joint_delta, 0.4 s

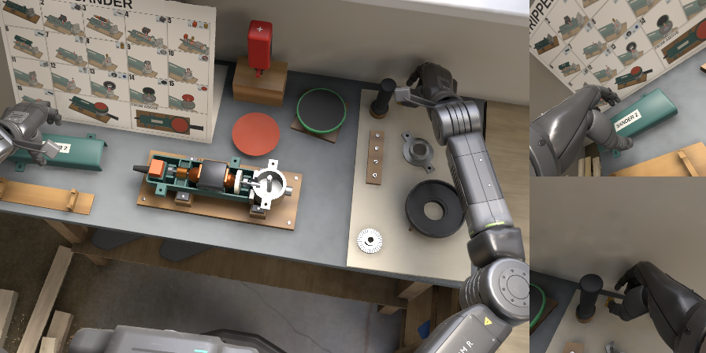R joints 78 41 -77 60 70 -36 37, 721 -293 64, 22 31 -93, 97 -16 17, 13, tips 15 27 124, 15 66 125, 6 43 74, -10 40 65, -21 39 59. L joints 94 79 -100 106 64 -50 40, 491 410 63, -1 0 -100, -100 -4 1, 76, tips 15 -1 125, 24 -92 126, 7 -92 126, -10 -40 66, -21 -39 59. Torso joints 257. Base. Camera 72 -94 1143, 36 5 -93, 16 -99 0

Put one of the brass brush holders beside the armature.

R487494500492495513500499t500499501i500501501m500500501r500500501l501500500 L500500500500500500500501t500500500i500500500m500500500r500500499l500500500 B500500500
